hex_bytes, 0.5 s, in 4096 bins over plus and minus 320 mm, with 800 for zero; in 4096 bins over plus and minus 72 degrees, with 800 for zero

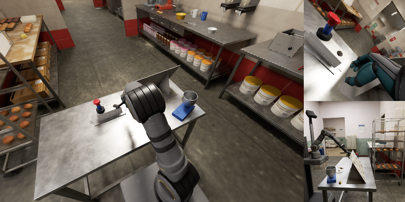R -171 613 554, -1 100 7, -47 -7 88, 28, tips 13 19 105, 20 60 106, 5 59 106. Base. Head -28 46. Camera 1551, 0 72 69, 100 0 0

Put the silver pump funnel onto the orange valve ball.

5F25DD79D7877A698DA637F9802800800800800800800800800800800800800
